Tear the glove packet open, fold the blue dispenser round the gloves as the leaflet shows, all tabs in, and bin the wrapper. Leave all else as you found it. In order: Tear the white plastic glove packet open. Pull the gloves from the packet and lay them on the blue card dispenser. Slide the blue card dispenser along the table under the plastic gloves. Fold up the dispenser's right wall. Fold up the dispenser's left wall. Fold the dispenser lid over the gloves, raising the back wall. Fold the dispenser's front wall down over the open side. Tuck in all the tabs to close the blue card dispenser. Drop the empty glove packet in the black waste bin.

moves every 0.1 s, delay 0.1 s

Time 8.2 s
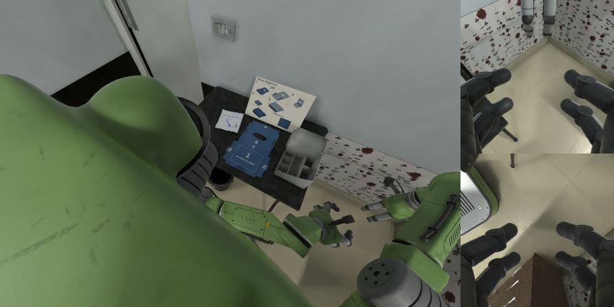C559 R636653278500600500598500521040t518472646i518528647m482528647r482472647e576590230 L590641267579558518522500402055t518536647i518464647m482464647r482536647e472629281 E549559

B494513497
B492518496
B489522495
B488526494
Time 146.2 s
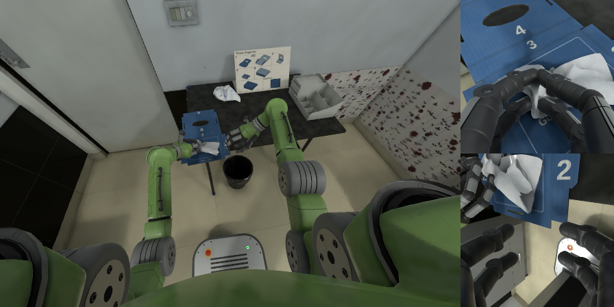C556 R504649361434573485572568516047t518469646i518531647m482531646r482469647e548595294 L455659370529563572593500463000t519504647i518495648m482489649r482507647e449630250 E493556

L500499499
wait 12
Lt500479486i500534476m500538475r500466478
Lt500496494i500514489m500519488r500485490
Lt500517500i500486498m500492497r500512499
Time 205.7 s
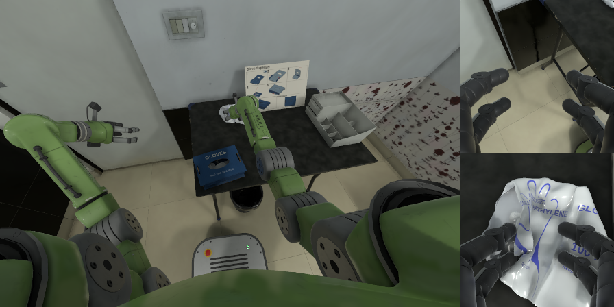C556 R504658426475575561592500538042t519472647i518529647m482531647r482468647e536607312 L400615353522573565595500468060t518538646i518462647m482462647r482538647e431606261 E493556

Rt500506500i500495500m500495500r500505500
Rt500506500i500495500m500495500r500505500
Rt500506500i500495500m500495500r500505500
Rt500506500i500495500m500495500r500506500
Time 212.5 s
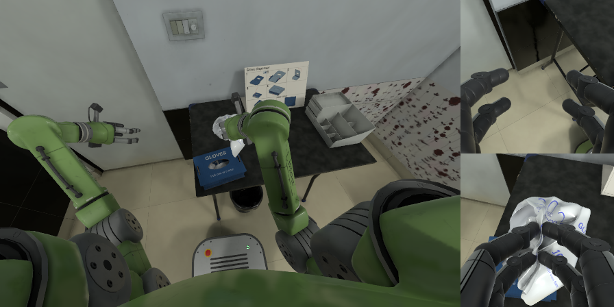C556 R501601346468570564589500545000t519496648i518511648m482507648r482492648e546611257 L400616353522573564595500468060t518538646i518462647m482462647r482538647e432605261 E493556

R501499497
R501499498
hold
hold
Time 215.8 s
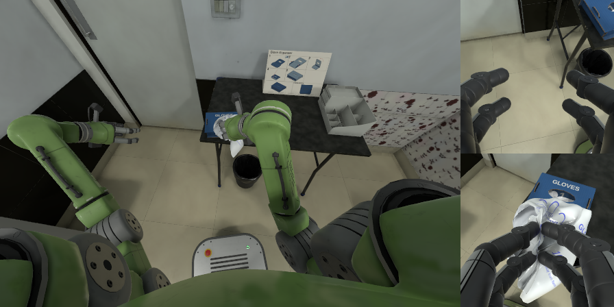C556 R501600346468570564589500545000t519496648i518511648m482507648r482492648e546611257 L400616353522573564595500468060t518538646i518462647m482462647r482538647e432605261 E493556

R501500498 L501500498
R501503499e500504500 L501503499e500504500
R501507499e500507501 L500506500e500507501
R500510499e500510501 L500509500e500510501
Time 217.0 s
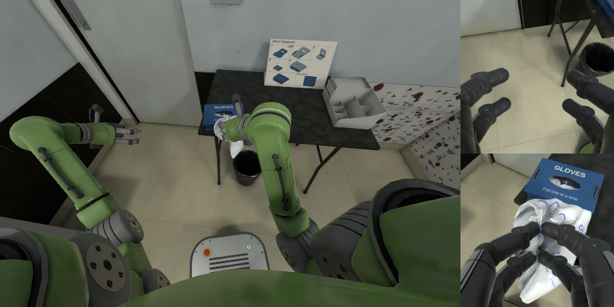C556 R501602346468570564589500545000t519496648i518511648m482507648r482492648e546613256 L401617353522573564595500468060t518538646i518462647m482462647r482538647e432607261 E493556

R500520499e500522500 L501520499e500521500
R500520499e500521500 L501520499e500521500
R501521499e500521500 L501520499e500521501
R501521499e500522500 L500520499e500521501
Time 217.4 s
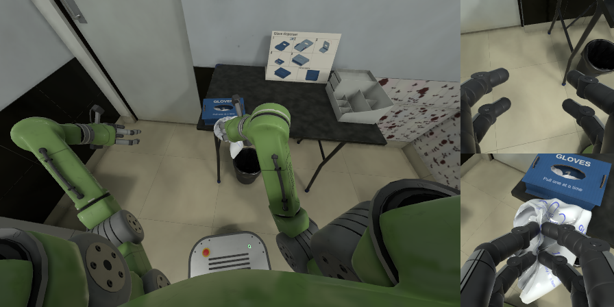C556 R501602346468570564589500545000t519496648i518511648m482507648r482492648e546613256 L400617353522573564595500468060t518538646i518462647m482462647r482538647e432608261 E493556

R501521499e500522500 L500520500e500521501
R500521499e500521500 L501520500e500522500
R500520499e500521501 L501520499e500521500
R501520499e500521500 L501520499e500521500
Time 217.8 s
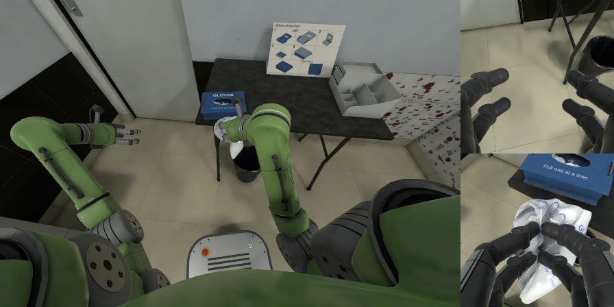C556 R501602346468570564589500545000t519496648i518511648m482507648r482492648e546612256 L400617353522573565595500468060t518538646i518462647m482462647r482538647e432606261 E493556

R501519499e500521500 L500520499e500521500
R501519499e500520501 L500519499e500521500
R500520499e500521500 L501520499e500521500
R501521499e500521500 L501520499e500521500
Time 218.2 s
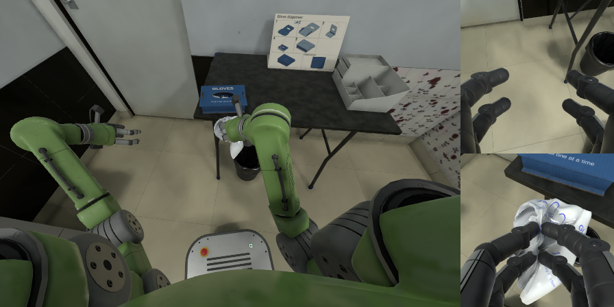C556 R501602346468570564589500545000t519496648i518511648m482507648r482492648e546612257 L400617353522573565595500468060t518538646i518462647m482462647r482538647e432606261 E493556

R501521500e500521500 L501520500e500521500
R501520500e500520500 L500519500e500520500
R500519499e500520500 L500519499e500520500
R500518499e500520500 L500518499e500520500
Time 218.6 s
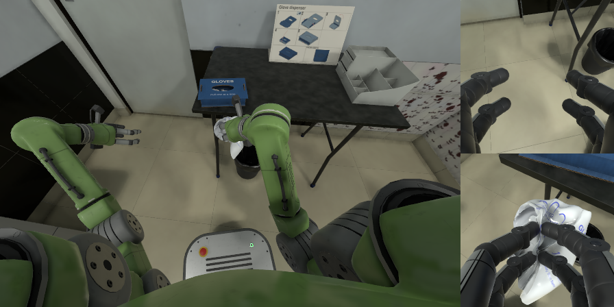C556 R501602346468570564589500545000t519496648i518511648m482507648r482492648e546612256 L400618353522573565595500468060t518538646i518462647m482462647r482538647e432606261 E493556

R501519499e500520501 L501519499e500520500
R501520499e500520500 L501520500e500520500
R500519499e500520500 L501519500e500520500
R500518500e500519501 L500517499e500519500
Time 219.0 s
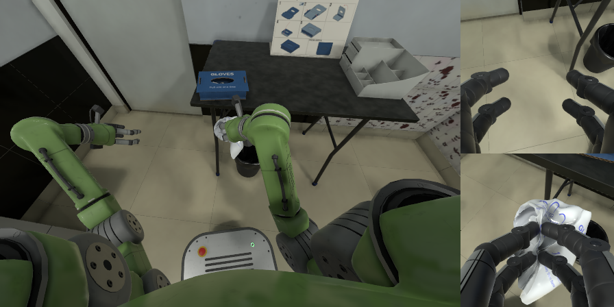C556 R501602346468570564589500545000t519496648i518511648m482507648r482492648e546613257 L400618353522573564595500468060t518538646i518462647m482462647r482538647e432607261 E493556

R501517500e500518501 L500517499e500519500
R501519499e500519500 L501518499e500519500
R501520499e500520499 L501519499e500520500
R500520499e500520500 L500520500e500520500
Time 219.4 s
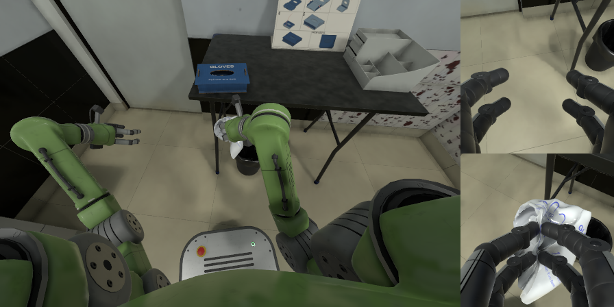C556 R501602346468570564589500545000t519496648i518511648m482507648r482492648e546612257 L400617353522573565595500468060t518538646i518462647m482462647r482538647e432606261 E493556

R500518499e500519500 L500519500e500519500
R500517499e500518501 L501517499e500518500
R501518500e500518500 L501517499e500519500
R501518500e500518500 L500517499e500519500
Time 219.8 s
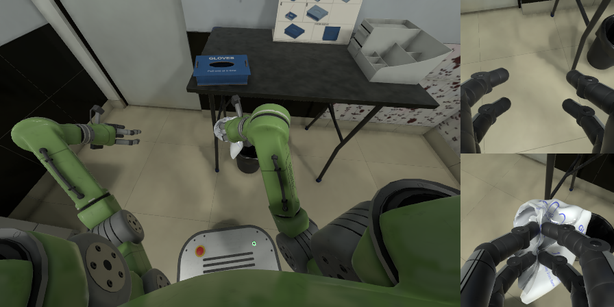C556 R501602345468570564589500545000t519496648i518511648m482507648r482492648e546612257 L400618353522573564595500468060t518538646i518462647m482462647r482538647e432606261 E493556

R501517499e500518500 L500517500e500518500
R500517499e500518500 L501517500e500517500
R500517499e500518500 L501517499e500518500
R501517500e500518500 L500517499e500518500
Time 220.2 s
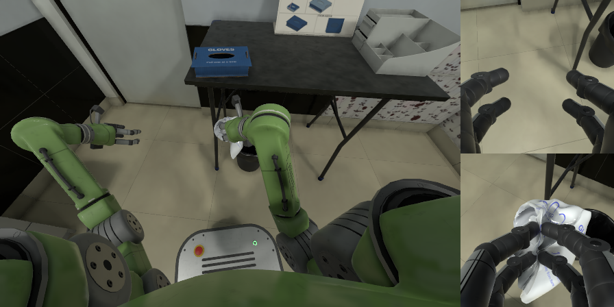C556 R501602346468570564589500545000t519496648i518511648m482507648r482492648e546612257 L400618353522573565595500468060t518538646i518462647m482462647r482538647e432607261 E493556

R501517500e500517501 L500516500e500517500
R500515499e500517501 L501515500e500516500
R500513499e499515501 L501513499e500516501
R500510499e498513503 L500510499e498514502
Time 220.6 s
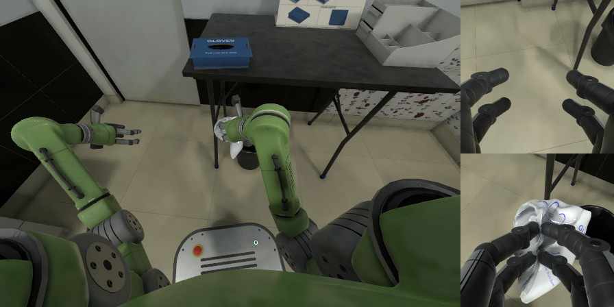C556 R501602346468570564589500545000t519496648i518511648m482507648r482492648e546613257 L401617353522573564595500468060t518538646i518462647m482462647r482538647e432607261 E493556

R501506499e499509502 L500506500e498510502
R501503500 Le500504500
Re500501500 Le500501500
hold
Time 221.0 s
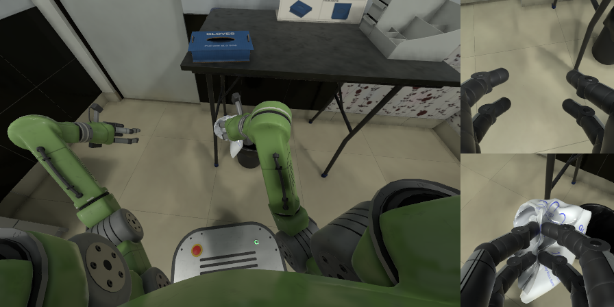C556 R501600346468570564589500545000t519496648i518511648m482507648r482492648e546612257 L400616353522573565595500468060t518538646i518462647m482462647r482538647e431606261 E493556

L500501499
R500500499
hold
R502508507500501500500e498506503
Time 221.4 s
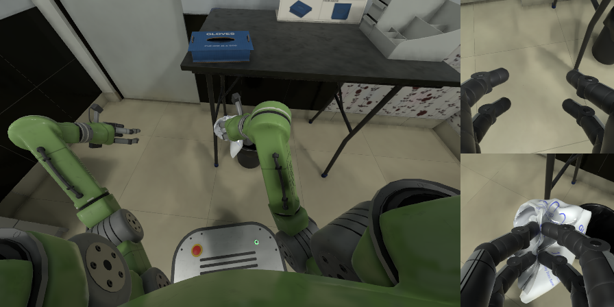C556 R501601346468570564589500545000t519496648i518511648m482507648r482492648e546612257 L400616353522573565595500468060t518538646i518462647m482462647r482538647e431606261 E493556

R506523522500502500500
R508533533500503500500
R509536535500503500500t499518490i500475488m500476487r500524487
R509536534501503500500t499520489i500472486m500473485r500527485
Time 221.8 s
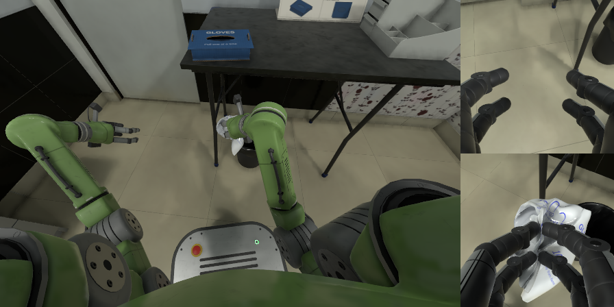C556 R503608354470570564591500542000t519496648i518511648m482507648r482492648e545614260 L400615353522573564595500468060t518538646i518462647m482462647r482538647e431606262 E493556

R509535534501504500500t499523487i500469483m500470482r500531482
R511534535501504500500t500525485i500466480m500467479r500534479
R515533536501504500500t499527483i500463477m500464476r500536476
R519531536501504500500t499528482i500461476m500463475r500538475
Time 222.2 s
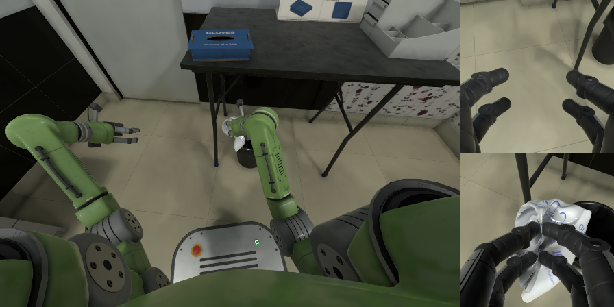C556 R507624370473571566593500538000t519496648i518511648m482507648r482492648e544619266 L400615353522573565595500468060t518538646i518462647m482462647r482538647e431606261 E493556

R522529535500504500500
R526526534500505500500
R530523534501505500500m500463474
R532520534501505500500
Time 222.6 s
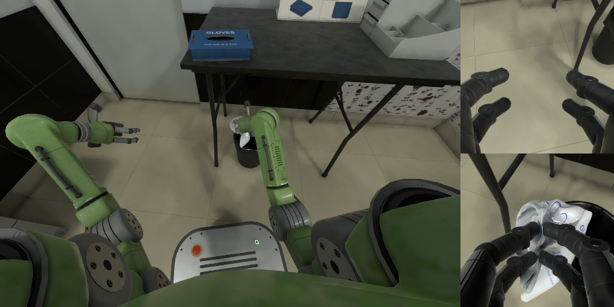C556 R516637386477571566595501532000t519496648i518511648m482507648r482492648e545621274 L400615353522573565595500468060t518538646i518462647m482462647r482538647e431606261 E493556

R534518533501505499500
R534519531500505499500
R531522528500504500500
R525526523499504499500
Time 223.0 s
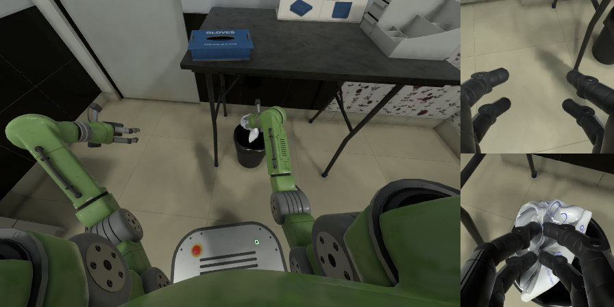C556 R531647401482571568597500525000t519496648i518511648m482507648r482492648e547621284 L400615353522573565595500468060t518538646i518462647m482462647r482538647e431606261 E493556

R517530517498503499500
R510532511497501499500
R504533506497501499500
R501533503497501499500
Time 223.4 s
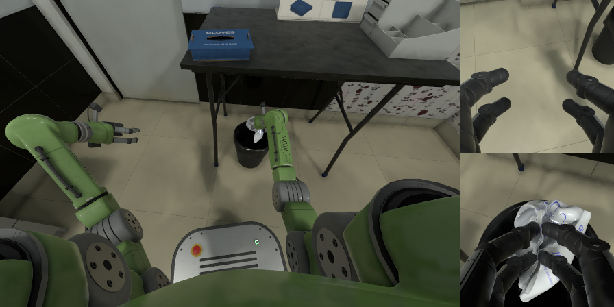C556 R539660409485574565598500522000t519496648i518511648m482507648r482492648e549621291 L400615353522573564595500468060t518538646i518462647m482462647r482538647e431606261 E493556

R500534502497500499500
R500533502497500499500
R499533502496500499500
R499533502496500499500
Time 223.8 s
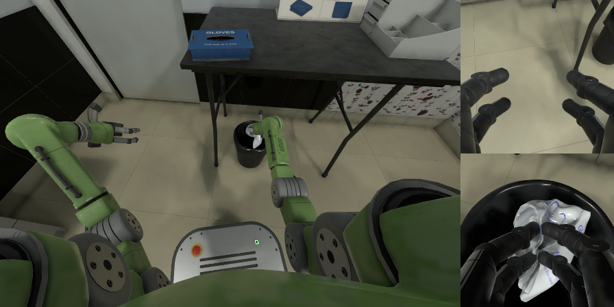C556 R539675410487578561598500521000t519496648i518511648m482507648r482492648e549622295 L400615353522573564595500468060t518538646i518462647m482462647r482538647e431606261 E493556

R499533502497500499500
R499532502497500499500
R500532502496500499500
R500533502496500499500
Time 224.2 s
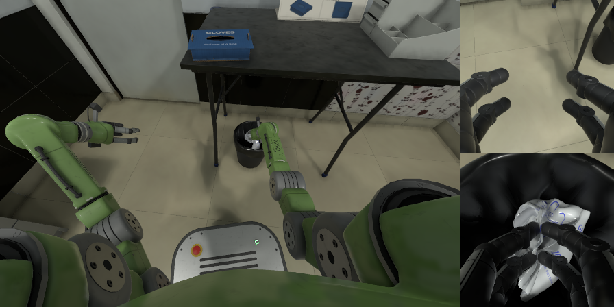C556 R539690411488582557598500521000t519496648i518511648m482507648r482492648e548622301 L400615353522573564595500468060t518538646i518462647m482462647r482538647e431606261 E493556

R499533502497500499500
R499525501498500499500
R500510500499500500500e499500508 Le500499501
hold
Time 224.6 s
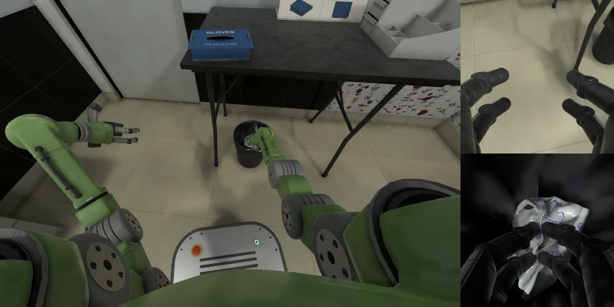C556 R538704412489585552598500521000t519496648i518511648m482507648r482492648e547618309 L400615353522573564595500468060t518538646i518462647m482462647r482538647e431606261 E493556

Rt500523487i500469483m500470482r500530482
Rt500516492i500478490m500479489r500522489
Rt500515492m500480490r500521490
hold
R500499500
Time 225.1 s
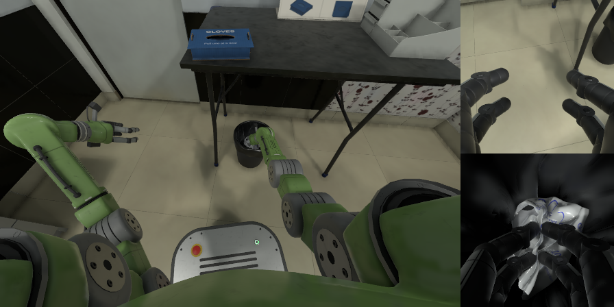C556 R538704412489585552598500521000t519496648i518511648m482507648r482492648e548619309 L400615353522573564595500468060t518538646i518462647m482462647r482538647e431605261 E493556

hold
R500499500
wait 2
Ri500479490m500480490r500520490
Rt500504496i500489494m500491494r500509494
Rt500484499i500509498m500512498r500489498
Rt500470499i500523499m500526499r500474499
Ri500526501m500529501r500472501
